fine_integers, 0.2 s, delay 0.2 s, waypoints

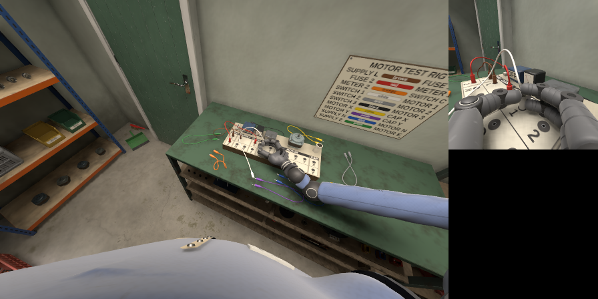R 746 -108 78, 80 60 -10, 59 -80 -5, 0, tips 0 -14 159, 15 4 160, -15 14 161. Base. Camera 127 8 755, 61 12 -79, 19 -98 0
74645,-10761,7842,-19542,-5919,-17361,40,0,-1411,15941,1517,403,15992,-1517,1355,16107,0,0,0

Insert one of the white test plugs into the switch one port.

74448,-10799,7842,-19575,-5925,-17316,2181,0,-2358,15961,1517,2260,16025,-1517,2203,16019,-29,-58,-1
